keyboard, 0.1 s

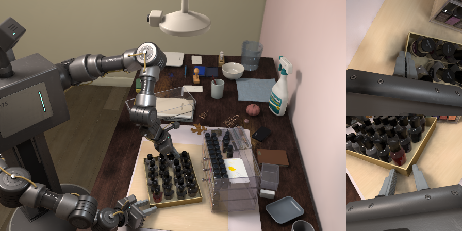R -96 1029 777, 64 44 63, 70 0 -71, 36. L 10 1025 1040, 52 85 9, 16 1 -99, 2. Camera 1049, 0 61 79, 100 1 0

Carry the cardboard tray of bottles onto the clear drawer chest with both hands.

R> r6 x1 L> r5 x2
